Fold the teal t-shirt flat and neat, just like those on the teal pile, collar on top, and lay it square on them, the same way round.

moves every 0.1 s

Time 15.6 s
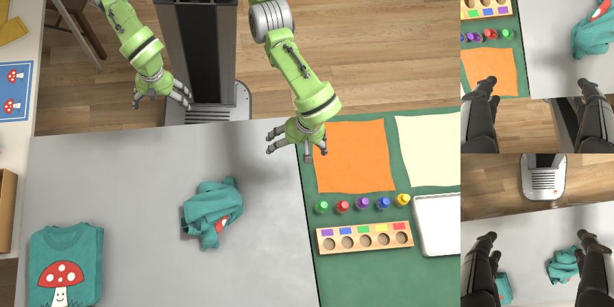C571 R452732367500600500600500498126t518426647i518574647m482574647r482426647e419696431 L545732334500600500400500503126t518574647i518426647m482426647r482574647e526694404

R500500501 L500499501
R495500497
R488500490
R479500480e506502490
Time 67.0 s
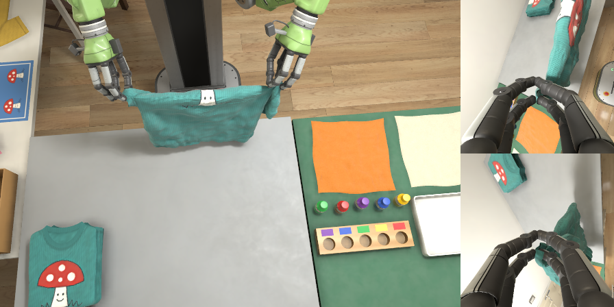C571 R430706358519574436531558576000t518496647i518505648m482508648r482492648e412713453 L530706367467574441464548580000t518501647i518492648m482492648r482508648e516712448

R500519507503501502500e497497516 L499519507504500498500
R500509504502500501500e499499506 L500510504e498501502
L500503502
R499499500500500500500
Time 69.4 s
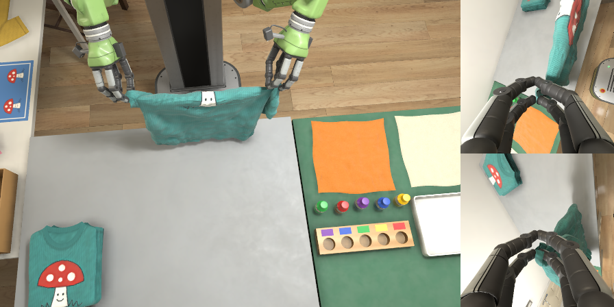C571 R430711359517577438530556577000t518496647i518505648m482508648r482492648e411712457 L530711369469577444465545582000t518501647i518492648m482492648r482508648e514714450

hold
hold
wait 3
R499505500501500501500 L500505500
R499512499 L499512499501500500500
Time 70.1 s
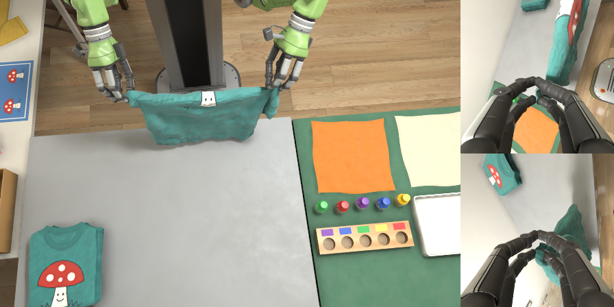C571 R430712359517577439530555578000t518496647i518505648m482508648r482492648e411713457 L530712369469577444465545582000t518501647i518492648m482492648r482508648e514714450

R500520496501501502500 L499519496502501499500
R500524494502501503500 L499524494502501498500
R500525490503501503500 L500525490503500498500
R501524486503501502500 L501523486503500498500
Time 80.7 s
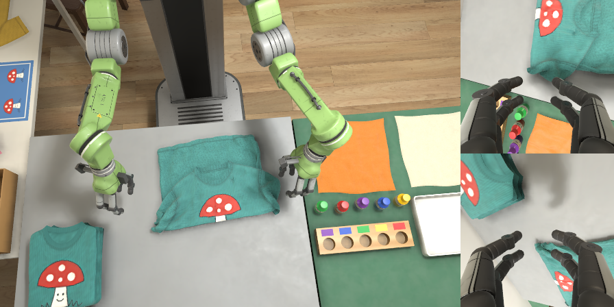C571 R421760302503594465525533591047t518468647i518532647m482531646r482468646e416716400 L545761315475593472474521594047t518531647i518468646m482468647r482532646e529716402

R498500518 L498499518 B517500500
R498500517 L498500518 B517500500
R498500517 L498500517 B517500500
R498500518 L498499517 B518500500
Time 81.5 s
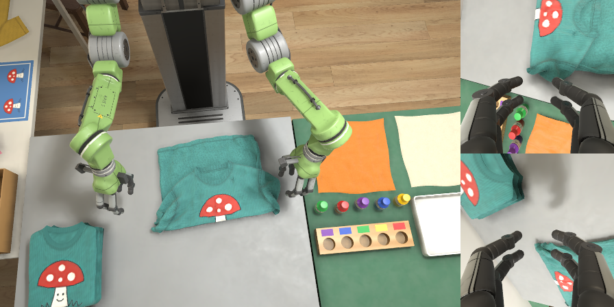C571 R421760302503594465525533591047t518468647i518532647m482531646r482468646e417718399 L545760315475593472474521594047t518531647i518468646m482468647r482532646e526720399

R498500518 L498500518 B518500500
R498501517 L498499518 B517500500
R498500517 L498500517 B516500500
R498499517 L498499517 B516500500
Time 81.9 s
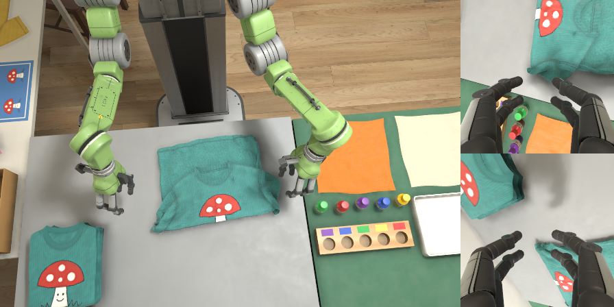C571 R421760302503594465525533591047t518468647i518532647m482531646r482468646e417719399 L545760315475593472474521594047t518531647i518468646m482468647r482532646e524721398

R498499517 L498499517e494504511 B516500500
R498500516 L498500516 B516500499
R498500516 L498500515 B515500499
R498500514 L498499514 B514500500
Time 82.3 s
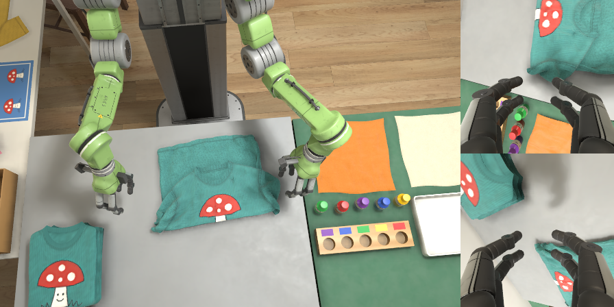C571 R420760302503594465525533591047t518468647i518532647m482531646r482468646e418719399 L545760315475593472474521594047t518531647i518468646m482468647r482532646e523723396

R498500514 L498499514 B513500501
R498499514 L498499514 B513500500
R499500513 L498500514 B512500500
R499500511 L499500512 B511500500
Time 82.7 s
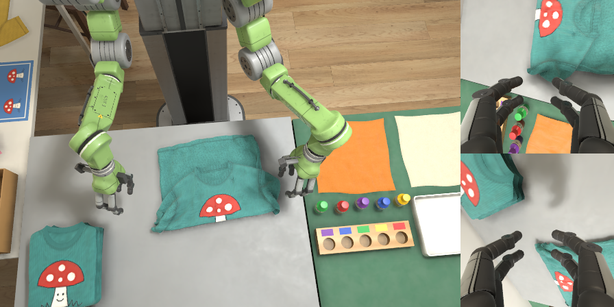C571 R421760302503594465525533591047t518468647i518532647m482531646r482468646e418719399 L545760315475593472474521594047t518531647i518468646m482468647r482532646e521723395

R499500511 L499500510 B510500500
R499499510 L499499509 B509500500
R499500509 L499499509 B508500500
R499499508 L499499508 B507500500
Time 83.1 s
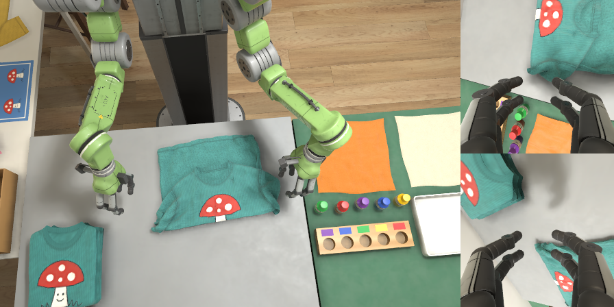C571 R421760302503594466525533591047t518468647i518532647m482531646r482468646e419718399 L545760315475593472474521594047t518531647i518468646m482468647r482532646e520723394

R499499508 L499500507 B506500500
R499500506 L499500506 B505500500
R499500504 L499499505 B504500500
R499499503 L500499504 B503500500
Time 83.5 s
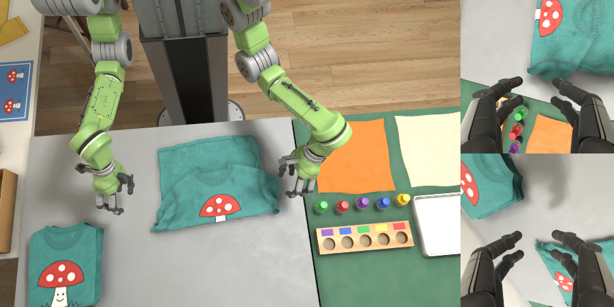C571 R421760302503594466525533591047t518468647i518532647m482531646r482468646e419718399 L545760315475593472474521594047t518531647i518468646m482468647r482532646e519723393

R499499503 B502500500
L499500502
hold
hold
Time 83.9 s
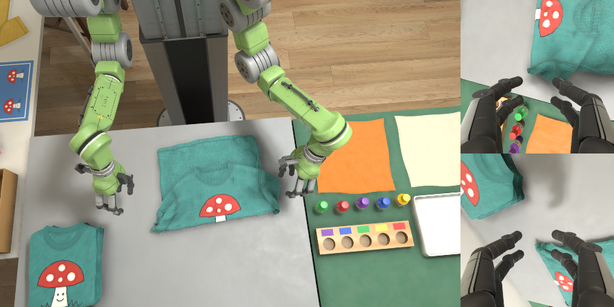C571 R421760302503594466525533591047t518468647i518532647m482531646r482468646e419718399 L545761315475593472474521594047t518531647i518468646m482468647r482532646e519723393

hold
R504501502500501499500t500501500i500499500r500501500 L497501502500497500500t500499500m500501500
R508504504501503498500t500509498i500487497m500488497r500512497 L494504504501493501500t500490497i500512497m500513497r500488497
R513507506501505496500t500502500i500498500m500498500r500502500 L490506507501490502500t500497500i500502500m500502500r500498500
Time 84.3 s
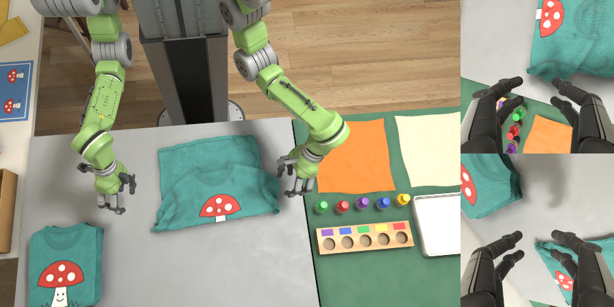C571 R422760302503594466527532591046t518469647i518531647m482531646r482469646e419718399 L544761315475593472471521593046t518530647i518469646m482469647r482531646e517723395

R516508508502507495500t500506499i500492499m500492499r500508499 L487507508501487502500t500494499i500508499m500508499r500493499
R518509509502507494500t500499501i500503501m500503501r500498501 L486508508502485502500t500503501i500498501m500497501r500502501
R519509508502507494500m500502501 L486509508502485502500
R519509508502507494500r500497501 L486509508501485503500i500497501
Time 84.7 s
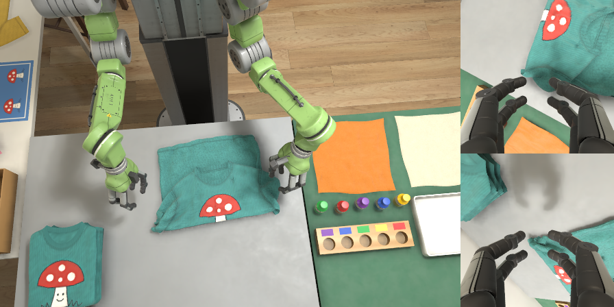C571 R430764306507595468539527588037t518473646i518526646m482526646r482474646e417719401 L538765318479593469451517585037t518527646i518474646m482474646r482526646e513723402

R519508508502507494500 L486509508501485503500
R519509508501507494500 L486508508502485503500
R519509508502508494500 L485509508502486502500
R518509508502508495500 L486509508501486502500
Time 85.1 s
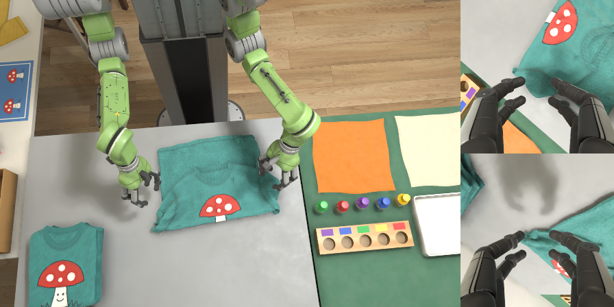C571 R437768309511594469549522584038t518473647i518527646m482528647r482472646e415720403 L533768321481593468434513574039t518528647i518472647m482472646r482527646e510723410

R518509508502507495500 L486509508501485503500
R519509507501507494500 L486508508502485503500
R519509508502507494500 L486508508502486502500
R519509508502507494500 L486509508501486502500
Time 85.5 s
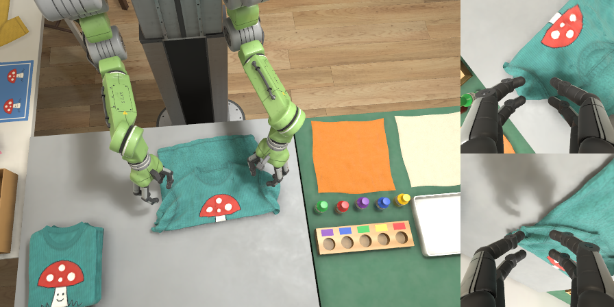C571 R446772312515594471561514578039t518473647i518528646m482528647r482472647e413720403 L527773325486593466418508557039t518528647i518472647m482472646r482527646e509721418

R519509508502507494500 L487508507501487502500
R519509508502507494500 L487508507501486503500
R518509508502507494500 L486509508502485503500
R518509507501507494500 L485510508502484503500
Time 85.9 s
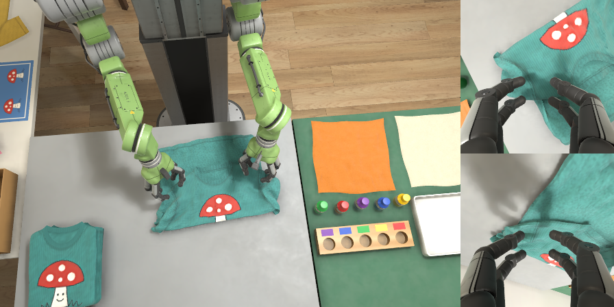C571 R455776315520594471570507571039t518473647i518528646m482528647r482472647e411721404 L521776328490593466408504538039t518528647i518472647m482472646r482527646e511719424

R518509507501506495500 L485509508502485502500
R515507506502505496500 L489507506501488502500e509501509
R511505505502504496500 L492505504500492502500
R506503503 L496503503500496501500
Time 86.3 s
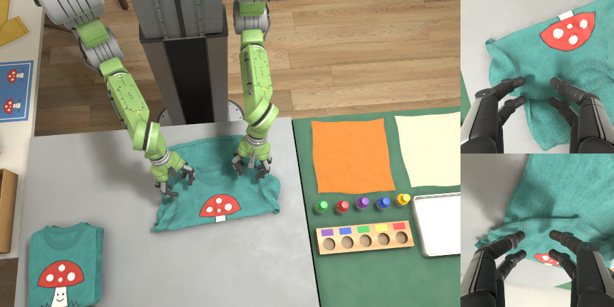C571 R461780318523593472575501566039t518473647i518528646m482528647r482472647e409723403 L517780330493594466402501522039t518528647i518472647m482472646r482527646e515719428

L498500501
hold
hold
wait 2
L501500499
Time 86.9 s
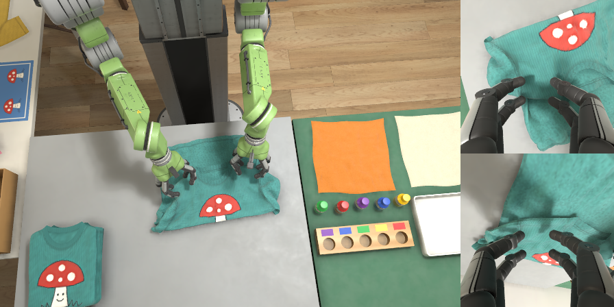C571 R462780318524593472576500565039t518473647i518528646m482528647r482472647e409723403 L516780330493594466402500520039t518528647i518472647m482472646r482527646e515719428

R500500499 L501501498
R500500498
hold
hold
hold
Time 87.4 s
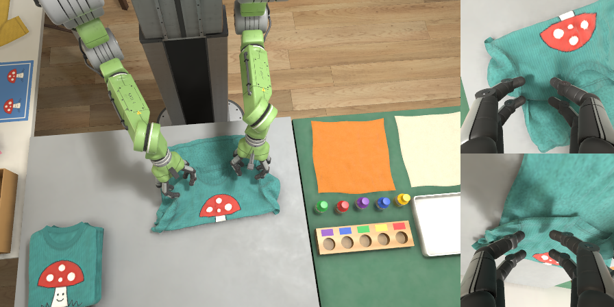C571 R462780317524593472576500565039t518473647i518528646m482528647r482472647e410723403 L516780330493594466402500520039t518528647i518472647m482472646r482527646e515719428

R500502501 L500502501
R501506501 L500506501
R501510500 L500510501501500500500
R501512500500501500500 L499512501
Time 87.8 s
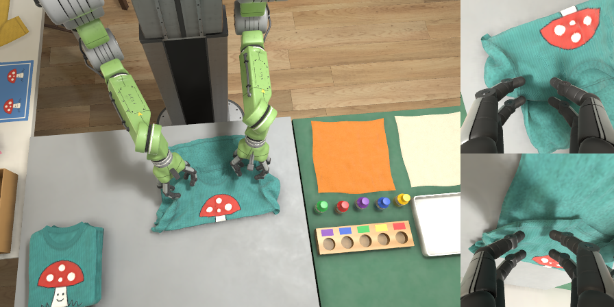C571 R462782318524593472576500565039t518473647i518528646m482528647r482472647e409723403 L516783330493594467402500520039t518528647i518472647m482472646r482527646e515720428

R500513500 L499513501
R500513500 L500512501
R500510500499500500500 L500509501
R500507500 L500507502500499500500
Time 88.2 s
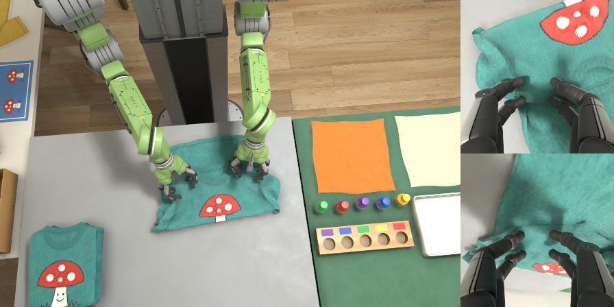C571 R462788317524593471576500565039t518473647i518528646m482528647r482472647e409724402 L516788330493594467402500520039t518528647i518472647m482472646r482527646e515720427

R500503500 L499504501
hold
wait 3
Rt500504500i500497500m500496500r500504500 Lt500496500i500504500m500503500r500497500
Rt500505500i500496500m500495500r500505500 Lt500495500i500505500m500504500r500496500
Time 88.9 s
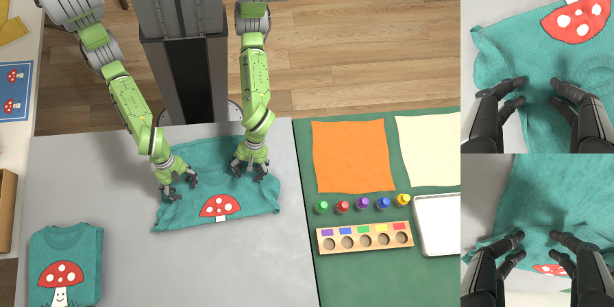C571 R462788317524593471576500565037t518473647i518527646m482527647r482473647e409724402 L516789330494594467402500519038t518527647i518473647m482472646r482527646e515720428

Rt500505500i500496500m500495500r500505500 Lt500495500i500505500m500504500
Rt500505500i500496500m500495500r500505500 Lt500495500i500505500m500504500r500496500
Rt500505500i500496500m500495500r500505500 Lt500495500i500505500m500504500r500496500
Rt500505500i500496500m500495500r500505500 Lt500495500i500505500m500504500
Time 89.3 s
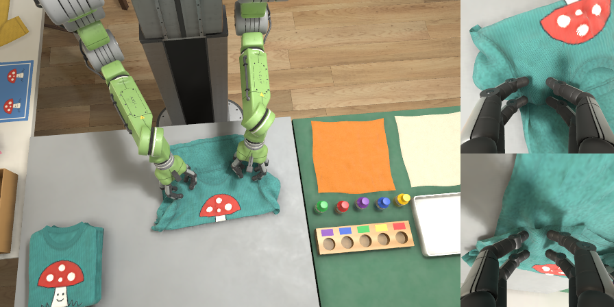C571 R462788317524593471576500565028t518479647i518523646m482521647r482479647e409724402 L516789330494594467402500519026t518521647i518479647m482476646r482523646e515720428

Rt500505500i500496500m500495500r500505500 Lt500495500i500505500m500504500r500496500
Rt500505500i500495500m500495500r500505500 Lt500495500i500505500m500504500r500496500
Rt500505500m500495500r500505500 Lt500495500i500505500m500504500r500496500
Rt500505500i500495500m500495500r500505500 Lt500495500i500505500m500504500r500496500
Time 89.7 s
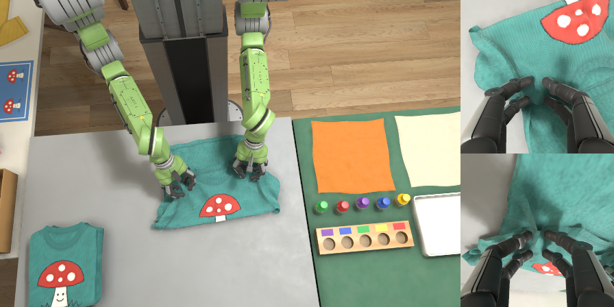C571 R462788317524593471576500565016t518486647i518519647m482515647r482485647e409724402 L516789331494594467402500519012t518514647i518485647m482481646r482519646e515720428

Rt500505500i500495500m500495500r500505500 Lt500495500i500505500m500504500r500496500
Rt500506500i500495500m500495500r500505500 Lt500495500i500505500m500504500r500496500
Rt500506500i500494500m500495500r500505500 Lt500495500i500505500m500504500r500496500
Rt500506500i500494500m500495500r500505500 Lt500495500i500505500m500505500r500496500
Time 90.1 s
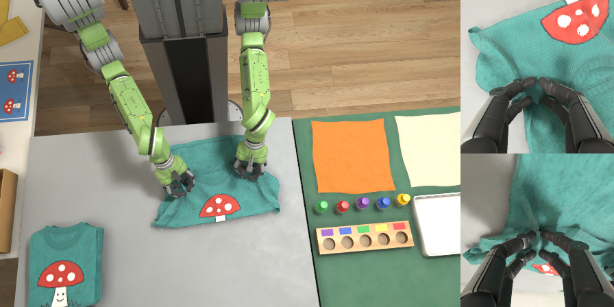C571 R462788317524593471576500565007t518492647i518515647m482509647r482491647e409724402 L516789331494594467402500519001t518507647i518491647m482485646r482515646e515720428

Rt500506499i500493499m500495500r500505500 Lt500495500i500505500m500505500r500495500
Rt500507499i500492499m500494500r500506500 Lt500495500i500506500m500505500r500495500
R500501500t500503499i500496499m500493499r500507499 Lt500494499i500507499m500505500r500494500
Rt500505497i500493497m500494497r500506497 Lt500495499i500508499m500505500r500494500
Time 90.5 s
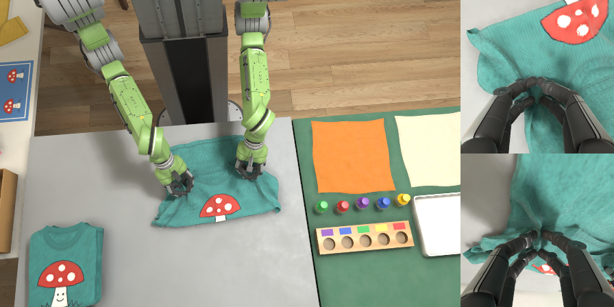C571 R462788317524593471576500565004t518494648i518514649m482508649r482492649e409724402 L516788331494594467402500519000t518505648i518492649m482489647r482512647e515720428

Rt500518490i500474487m500475486r500524486 Lm500506500r500493499
Rt500529483i500459475m500461473r500539473 Lm500506500r500492499
Rt500534477i500453466m500454463r500546463 Lm500507499r500492498
Rt500533477 Li500507497m500508499r500497498
Rr500545464 Lt500487494i500519491m500515493r500483492
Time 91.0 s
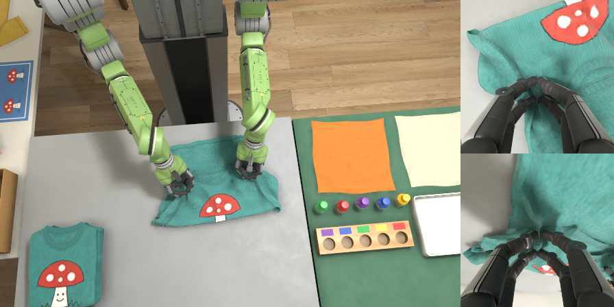C571 R462788317524593471576500565001t518496647i518513647m482507648r482493648e409724402 L516788331494594467402500519000t518505649i518493649m482493648r482511648e515720428

Rm500455464 Lt500475485i500535477m500531480r500467480
Lt500466476i500547462m500542466r500454466
Lt500466475i500548460m500543464r500453464
Lt500467476m500543465
Lr500454465
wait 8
R500497499 L501497500
R500492498 L501493499
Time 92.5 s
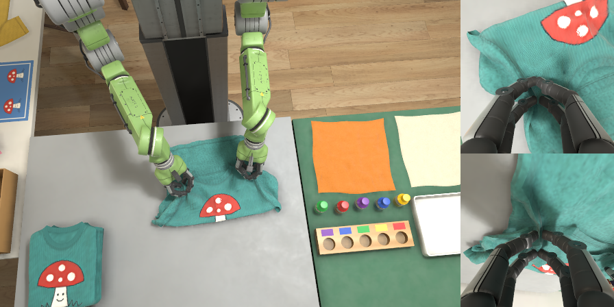C571 R462788317524593471576500565001t518496647i518513647m482507648r482493648e409724402 L516788331493594467402500519000t518503647i518494649m482494647r482510648e515720428

R500487497e501495498 L501488497
R500484497 L501484496e499499497
R500483497 L501482496e499501497
R500483497 L501483497e499502497
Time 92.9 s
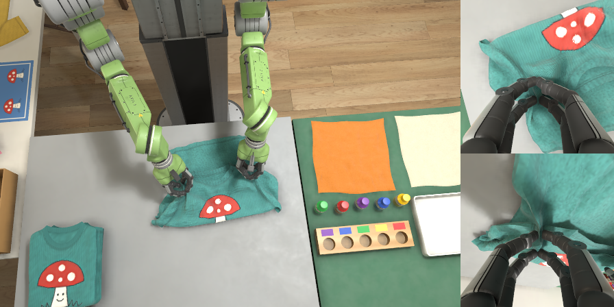C571 R462781316524593471576500565001t518496647i518513647m482507648r482493648e410723402 L516781329493594467402500519000t518503647i518494649m482494647r482510648e515720427

R500481496 L501482497e499500496
R499483497 L501483497
R500486498 L501486497
R500490499 L501490498
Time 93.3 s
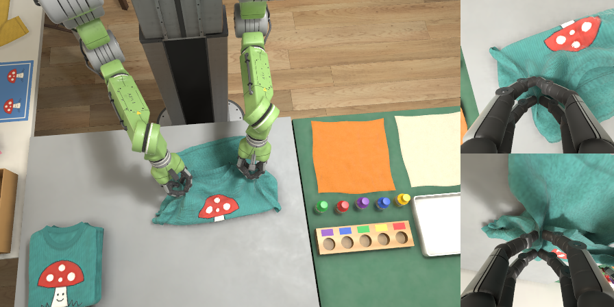C571 R462775315524593471576500565001t518496647i518513647m482507648r482493648e411722401 L517775328494594467402500519000t518503647i518494649m482494647r482510648e515720425

L500494499
L500498500
hold
R500499500
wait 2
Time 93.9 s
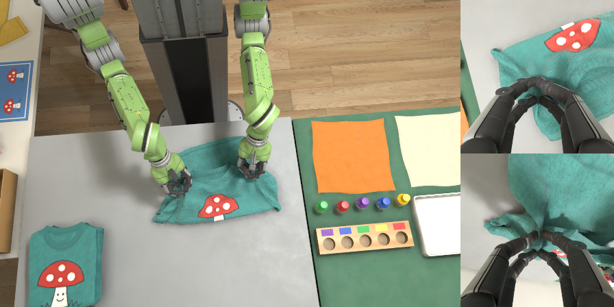C571 R462773314524593471576500565001t518496647i518513647m482507648r482493648e411722400 L517774328493594467402500519000t518503647i518494649m482494647r482510648e515720425

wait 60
Rt500530479i500455469m500457466r500543467
Rt500518488i500468482m500471481r500529481
Rt500499497i500489495m500494495r500506495
Rt500490500i500500499m500507499r500493499
Rt500490500i500502500m500508499r500492499
Rt500492500i500503500m500508500r500491500
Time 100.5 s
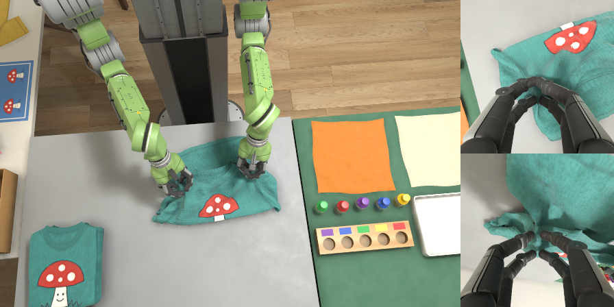C571 R462773314524593471576500565009t518487646i518513646m482511646r482489646e411722400 L517774328494594467402500519000t518503647i518494649m482494647r482510648e515720425

Rt500497500m500504500r500496500
Rt500501500i500501500m500501500
Rr500501500
Rm500499500
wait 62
R502501504500501500500t500496500i500503500m500504500r500497500
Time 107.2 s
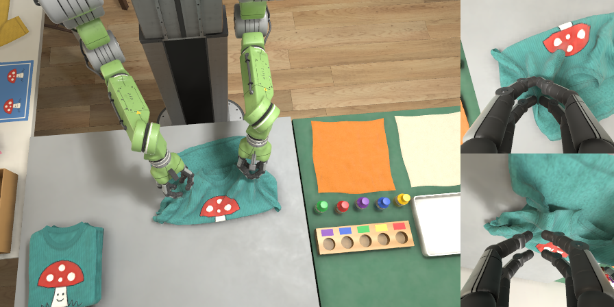C571 R462773314524593471576500565012t518486646i518514646m482514646r482486646e411722400 L517774328494594467402500519000t518503647i518494649m482494647r482510648e515720425

R505503508t500494500i500506500m500506500r500494500
R508505512500502500500
R510507514500503500500t500497500
R509509514
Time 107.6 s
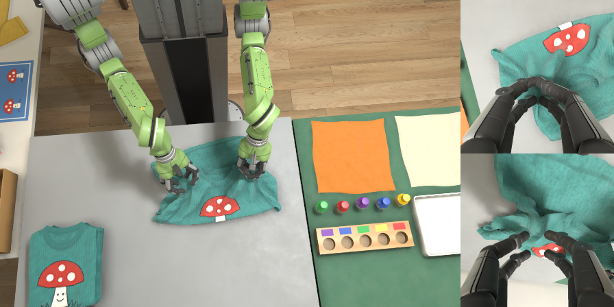C571 R465776319523593470578501562023t518480646i518520646m482520646r482480646e408722401 L517774328494594467402500519000t518503647i518494649m482494647r482510648e515720425

R507510511501502499500
R505511507501503499500
R504512504
R501514502500501500500
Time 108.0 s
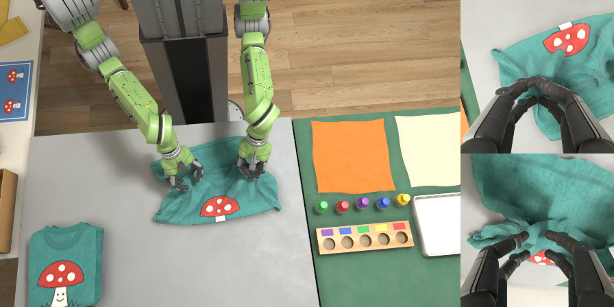C571 R468780322522593470580500560024t518480646i518520646m482520646r482480646e407722401 L517774328494594467402500519000t518503647i518494649m482494647r482510648e515720425

R500515501
R500513501
R500510501
R500505500
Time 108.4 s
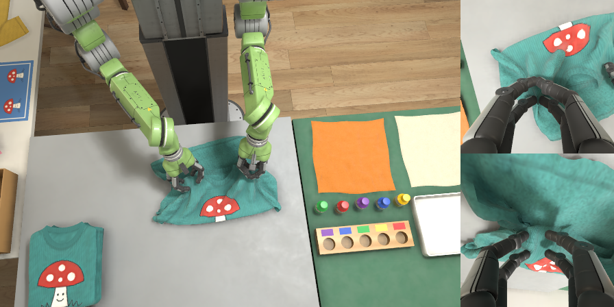C571 R468786322522593470580500559024t518480646i518520646m482520646r482480646e406723401 L517774328494594467402500519000t518503647i518494649m482494647r482510648e515720425

hold
hold
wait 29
R500501501t500502500i500497500m500498500r500502500
Rt500504500i500495500m500496500r500504500
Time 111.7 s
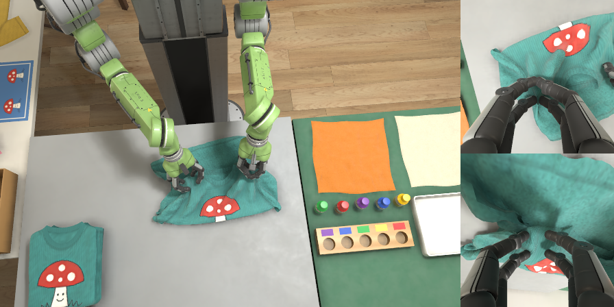C571 R468787322522593470580500559022t518481646i518519646m482519646r482481646e407723401 L517774328494594467402500519000t518503647i518494649m482494647r482510648e515720425

R499502500t500504500
Rt500504500i500495500m500496500r500504500
Rt500504500i500495500m500496500r500504500
Rt500504500i500495500m500496500r500504500
